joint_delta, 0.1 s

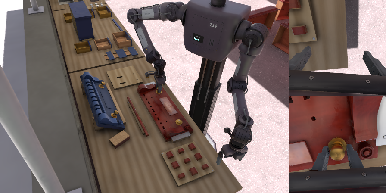R joints 11 74 -83 122 -26 -46 -37, 145 -260 53, -1 0 -100, -59 -81 1, 37. L joints 0 -1 29 94 -18 -94 39, 416 378 98, 0 0 -100, -77 64 0, 110. Torso joints 946. Base. Camera 1194 425 1137, -58 -45 -68, -62 79 1

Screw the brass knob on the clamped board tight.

R498500498502510494495463 B500500500
